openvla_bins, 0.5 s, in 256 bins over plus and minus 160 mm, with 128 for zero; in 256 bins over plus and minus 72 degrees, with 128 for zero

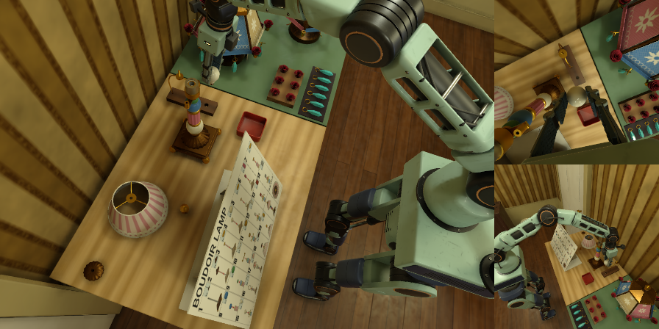R -102 -271 915, -20 37 91, 47 -77 42, 43. Base. Camera 929, 11 -42 -90

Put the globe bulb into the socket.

131 120 31 129 124 119 74 128 128 128
